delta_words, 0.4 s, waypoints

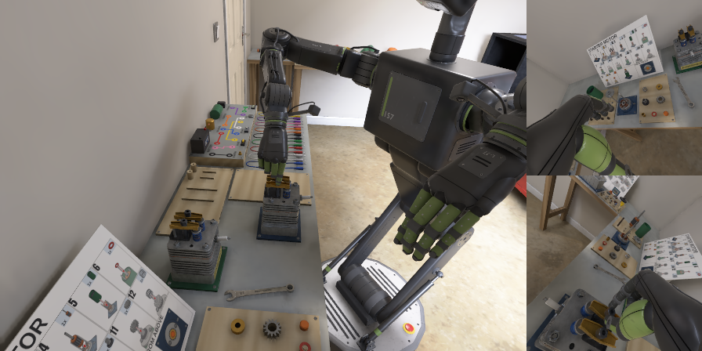R 51 475 685, 0 100 -1, -7 -1 -100, 1, tips 14 36 124, 16 59 126, 6 44 66, -10 40 58, -21 41 53. L 259 313 328, 0 100 0, 90 0 43, 96, tips 15 12 123, 21 -106 124, 4 -106 125, -13 -107 122, -28 -104 102. Base. Camera 652, 1 56 83, 100 -2 0

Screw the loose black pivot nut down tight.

R right 0 cw 32 close 1t505514496i502486495m500501497r500501498l500500499 L right 1 tipaway 0 B500500500
